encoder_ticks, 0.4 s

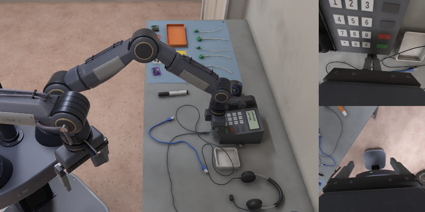R joints -46 35 -11 67 -10 90 38, 444 29 1130, 0 0 -100, 0 -100 0, 110. L joints 41 46 0 61 -17 60 11, 470 583 830, 0 -1 -100, 71 -71 1, 5. Torso joints 494. Camera 919 -198 1888, -48 50 -72, 72 69 0
1523,2451,1927,2809,1936,3076,2477,110,2515,2574,2048,2744,1857,2736,2170,5,494

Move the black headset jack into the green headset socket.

1524,2453,1927,2806,1937,3077,2477,110,2516,2594,2049,2703,1859,2754,2163,0,494
